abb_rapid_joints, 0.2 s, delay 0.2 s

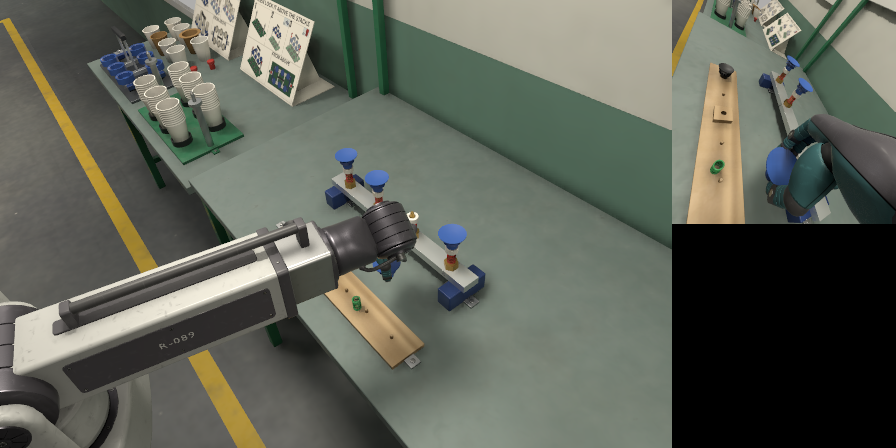R joints -5 87 46 33 -71 -67, 603 155 129, -1 -1 -100, 41 91 -1, 32, tips 15 19 121, 24 69 123, 6 63 121, -8 29 65, -17 31 57. Torso joints 706. Base. Camera 396 -449 862, 14 71 -69, 94 -32 -13
MoveAbsJ [-5.2,87.2,46.3,33.4,-71.0,-66.7], vmax, fine, tool0;
g_MoveTo 32.5;
Set_thumb [14.5,18.7,121.3];
Set_index [24.5,69.4,123.4];
Set_middle [6.3,63.0,121.3];
Set_ring [-7.8,28.5,65.4];
Set_little [-16.6,30.8,56.6];
Set_torso [705.7];
Set_base [0.0,0.0,0.0];

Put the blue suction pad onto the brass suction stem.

MoveAbsJ [-12.1,91.1,98.5,31.1,-70.4,-58.5], vmax, fine, tool0;
g_MoveTo 17.9;
Set_thumb [17.5,29.7,120.3];
Set_index [22.9,60.0,120.9];
Set_middle [6.2,61.4,120.9];
Set_ring [-7.8,28.5,62.4];
Set_little [-16.3,30.8,56.8];
